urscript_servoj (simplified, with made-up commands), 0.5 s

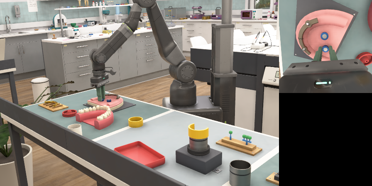R joints -19 34 97 0 50 -139, 495 82 43, 0 0 -100, 38 93 0, 23. Torso joints 433. Base. Camera 228 1702 515, 4 -96 -27, -100 -3 -5
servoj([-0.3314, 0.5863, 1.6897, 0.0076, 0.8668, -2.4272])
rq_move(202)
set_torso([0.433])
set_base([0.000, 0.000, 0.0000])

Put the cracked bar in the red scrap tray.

servoj([-0.3317, 0.5642, 1.6871, 0.0068, 0.8835, -2.4132])
rq_move(168)
set_base([0.000, 0.000, -0.0005])
